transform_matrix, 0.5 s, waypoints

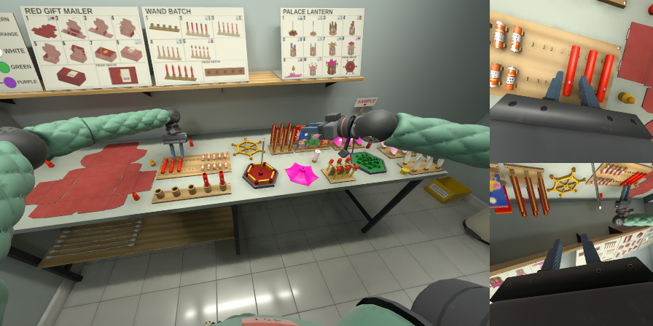R 649 -330 303, 78 46 -42, -51 86 0, 36. L 862 237 59, -43 0 -90, -1 100 0, 32. Base. Camera 145 -15 613, 74 -11 -67, -15 -99 0
right matrix: -0.364 -0.507 0.781 0.649 -0.211 0.862 0.461 -0.330 -0.907 0.003 -0.421 0.303; gripper: 0.036
left matrix: -0.903 -0.009 -0.429 0.862 -0.009 1.000 -0.003 0.237 0.429 0.001 -0.903 0.059; gripper: 0.032
base: 0.000 0.000 0.000

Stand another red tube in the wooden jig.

right matrix: -0.365 -0.507 0.781 0.650 -0.211 0.862 0.461 -0.330 -0.907 0.003 -0.422 0.302
left matrix: -0.908 -0.009 -0.420 0.862 -0.009 1.000 -0.001 0.237 0.420 0.003 -0.908 0.023
